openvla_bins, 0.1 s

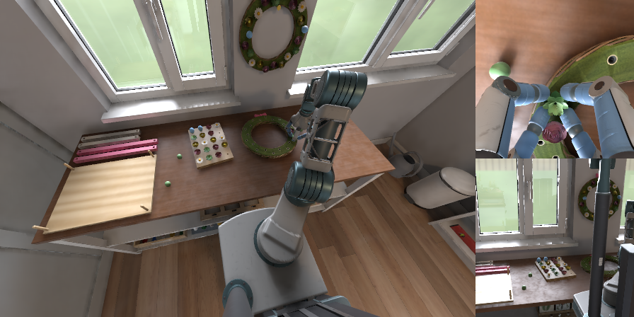R 324 -127 893, 0 57 82, -90 -37 25, 26, tips 0 -22 156, 23 0 157, 0 23 156, -22 0 157. Base. Camera 1489, 0 -57 -82

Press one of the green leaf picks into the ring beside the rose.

128 129 129 128 128 128 19 128 119 133 142 128 137 128 141 136 114 128 137 128 128 128
